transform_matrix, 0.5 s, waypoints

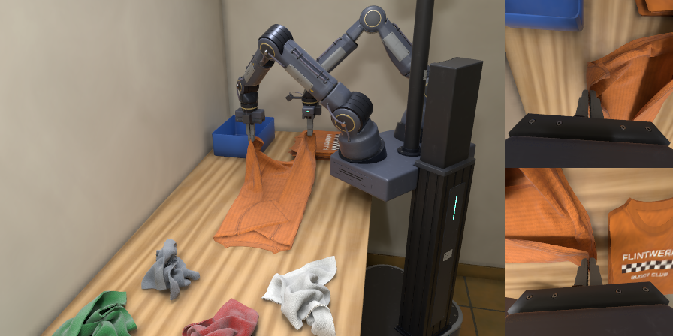R 398 98 156, 0 0 -100, 65 -76 0, 3. L 501 322 156, 0 0 -100, -81 -58 0, 3. Base. Camera -960 1239 809, 77 -48 -41, -55 -83 -5
right matrix: 0.760 0.650 0.002 0.398 0.650 -0.760 -0.003 0.098 -0.001 0.003 -1.000 0.156; gripper: 0.003
left matrix: 0.581 -0.814 0.000 0.501 -0.814 -0.581 -0.001 0.322 0.001 0.001 -1.000 0.156; gripper: 0.003
base: 0.000 0.000 0.000

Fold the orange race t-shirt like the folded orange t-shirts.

right matrix: 0.680 0.733 0.000 0.371 0.733 -0.680 -0.003 0.063 -0.002 0.002 -1.000 0.144; gripper: 0.000
left matrix: 0.649 -0.761 -0.004 0.530 -0.761 -0.649 0.004 0.344 -0.005 0.000 -1.000 0.134; gripper: 0.004
